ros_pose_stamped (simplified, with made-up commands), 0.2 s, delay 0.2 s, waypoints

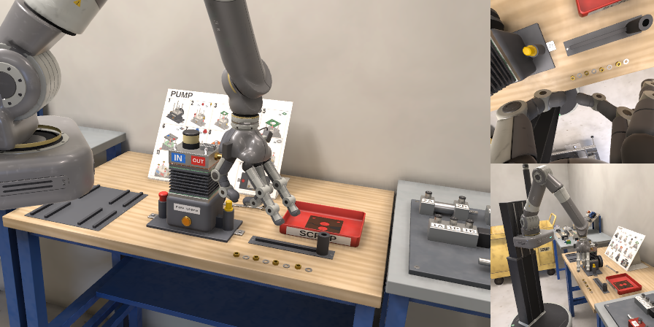R 493 36 908, 0 0 -100, 44 -90 0, 15, tips 0 -22 156, 30 121 160, 0 16 158, -30 121 160. Base. Camera 46 -879 1354, 42 85 -33, 90 -43 4
pose: {position: {x: 0.4930, y: 0.0363, z: 0.9082}, orientation: {x: -0.974, y: -0.225, z: 0.001, w: 0.000}}
gripper: {position: 0.0150}
thumb: {thumb_x: 0.0000, thumb_y: -0.0221, thumb_z: 0.1564}
index: {index_x: 0.0303, index_y: 0.1213, index_z: 0.1600}
middle: {middle_x: 0.0000, middle_y: 0.0162, middle_z: 0.1582}
ring: {ring_x: -0.0303, ring_y: 0.1215, ring_z: 0.1598}
base: {forward: 0.0000, left: 0.0000, turn_left: 0.000}

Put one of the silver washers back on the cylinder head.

pose: {position: {x: 0.4991, y: 0.0216, z: 0.8661}, orientation: {x: -0.999, y: -0.051, z: -0.001, w: -0.002}}
gripper: {position: 0.0197}
thumb: {thumb_x: 0.0000, thumb_y: -0.0232, thumb_z: 0.1574}
index: {index_x: 0.0303, index_y: 0.1240, index_z: 0.1572}
middle: {middle_x: 0.0000, middle_y: 0.0209, middle_z: 0.1600}
ring: {ring_x: -0.0303, ring_y: 0.1242, ring_z: 0.1571}
base: {forward: -0.0004, left: 0.0000, turn_left: -0.001}
